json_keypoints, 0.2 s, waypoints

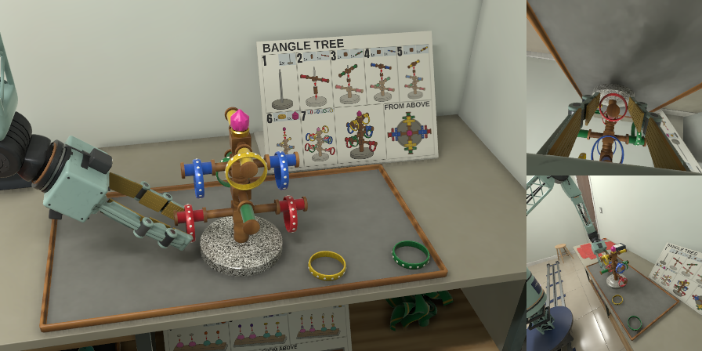R 711 -215 886, 0 -79 -62, 100 0 0, 71. Camera -222 -197 1642, 80 -16 -57, -19 -98 1
{"arm": {"points": [710.8, -120.9, 960.2, 665.6, -215.6, 886.4, 756.7, -215.3, 886.4]}}

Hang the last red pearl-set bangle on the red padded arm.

{"arm": {"points": [710.2, -121.8, 957.0, 670.2, -216.9, 883.4, 751.5, -216.4, 883.5]}}
